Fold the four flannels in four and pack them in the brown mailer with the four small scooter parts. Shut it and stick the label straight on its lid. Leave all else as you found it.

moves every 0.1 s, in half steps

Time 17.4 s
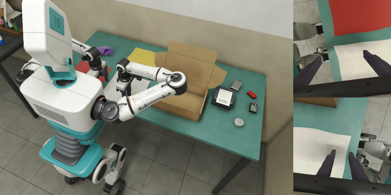C550 R471740447500600500461500408040e534663407 L430736465500600500539500592128e366674505

R501512502 L500516502500500500478
R501522504 L499532504500500500460
R501526504 L499538504500500500460
R503524505 L499534504500500500460
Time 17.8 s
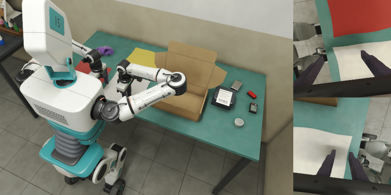C550 R471744448500600500461500408040e534664408 L430742466500600500539500592103e366677506

R501522502 L500530502500500500460
R501518504 L500528502500500500460
R500516502 L500524502500500500475
R500516500 L501520502
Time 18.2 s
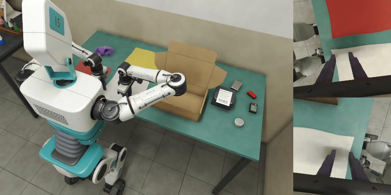C550 R471748449500600500461500408040e534667409 L429748466500600500539500592040e366680506

R500516500 L502516500
R502514500 L500514500
R501510502 L500512500
R500510500 L500512500
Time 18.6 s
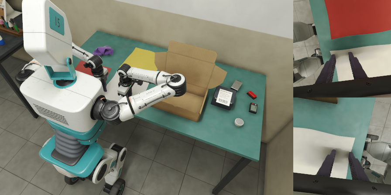C550 R472751449500600500461500408040e534668410 L430751466500600500539500592040e366682506

R498510500 L500510500
R500508500 L500506500
hold
hold
R500502500500500500494 L500504500500500500493
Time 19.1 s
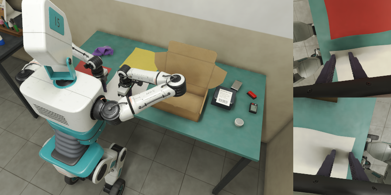C550 R471752449500600500461500408040e534669410 L430752466500600500539500592040e366683506

hold
R500502500500500500492
hold
hold
hold
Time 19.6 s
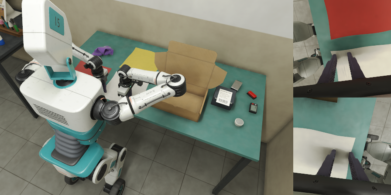C550 R471752449500600500461500408040e534669410 L430752466500600500539500592033e366683506

hold
hold
hold
hold
R502502500500500500495 L500502500500500500494
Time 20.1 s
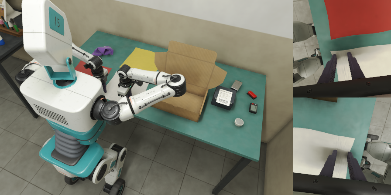C550 R471752449500600500461500408028e534669410 L430752466500600500539500592033e366683506

hold
hold
hold
hold
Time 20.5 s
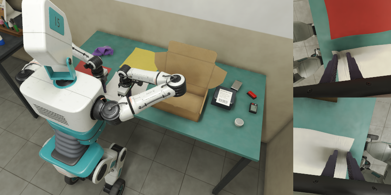C550 R471752449500600500461500408027e534669410 L430752466500600500539500592027e366683506

hold
R502502500500500500493 L500504500500500500494
hold
hold
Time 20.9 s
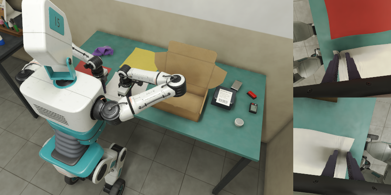C550 R471752449500600500461500408022e534669410 L430752466500600500539500592022e366683506

R500502500500500500504
hold
hold
R502502500500500500495 L500504502500500500494
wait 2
R500502500
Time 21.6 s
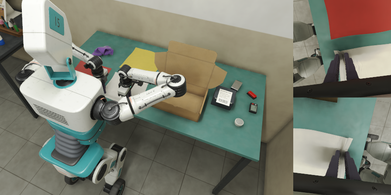C550 R471752449500600500461500408016e534669410 L430752466500600500539500592016e366683506

hold
hold
R500502500500500500494 L500504500500500500494
hold
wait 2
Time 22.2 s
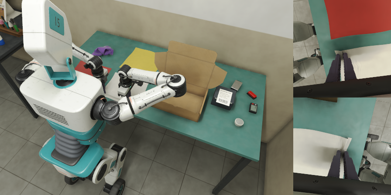C550 R471752449500600500461500408010e534669410 L430752466500600500539500592010e366683506

R502502500500500500497 L500504500500500500497
hold
R500502500500500500503 L500504502500500500503
R500502500498500500495 L500504502500500500495
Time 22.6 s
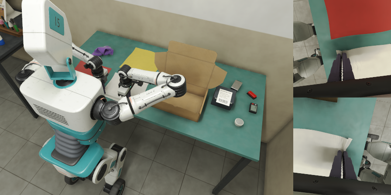C550 R471752449500600500461500408005e534669410 L430752466500600500539500592005e366683506

hold
hold
hold
hold
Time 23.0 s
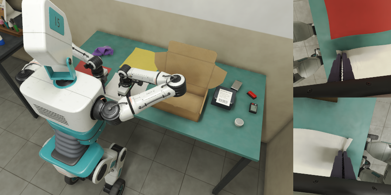C550 R471752449500600500461500408002e534669410 L430752466500600500539500592005e366683506

hold
hold
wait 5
R501494502 L501494504
R503484505 L502486507
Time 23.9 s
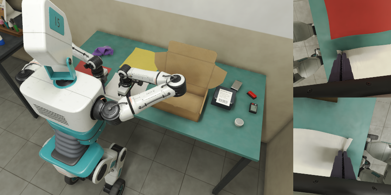C550 R471752449500600500461499408002e534669410 L430752466500600500539500592003e366683506

R504476509 L504476509
R505472514 L504472511
R508470518 L506468518e494476501
R511468523e497476497 L509466523
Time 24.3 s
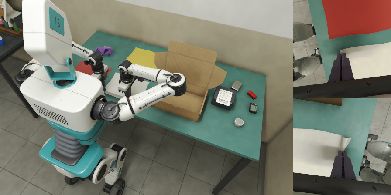C550 R473746452500600500461499408002e534667409 L431746469500600500539500592003e365679506

R512466528e496478501 L512466526
R515466532500500498500e495484505 L513468532
R517470539 L516472537
R518474545 L517474541
